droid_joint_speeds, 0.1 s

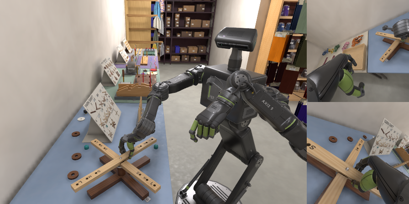R joints 82 -2 -97 48 -125 96 -55, 616 -69 119, 7 3 -100, 31 -95 -1, 29, tips 17 25 124, 25 69 125, 7 69 125, -10 43 56, -22 42 51. L joints 80 59 -46 118 71 -102 48, 459 270 375, 0 0 -100, -100 0 0, 38, tips 15 -11 114, 15 -83 115, 6 -43 74, -10 -40 66, -21 -39 59. Torso joints 461. Base. Camera 897 676 772, -45 -79 -42, -87 49 1

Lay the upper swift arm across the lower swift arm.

[-0.01, 0.02, -0.02, 0.02, 0.00, -0.03, -0.08, 0.84, -0.003, -0.025, 0.023, -0.008, 0.014, 0.011, 0.005, 0.023, 0.012, 0.000, 0.000, 0.000, 0.000, 0.000, 0.000, 0.00, 0.00, 0.00, 0.00, 0.00, 0.00, 0.00, 0.60, 0.000, 0.000, 0.000, 0.000, 0.000, 0.000, 0.000, 0.000, 0.000, 0.000, 0.000, 0.000, 0.000, 0.000, 0.000, 0.000, 0.000, 0.000, 0.00]
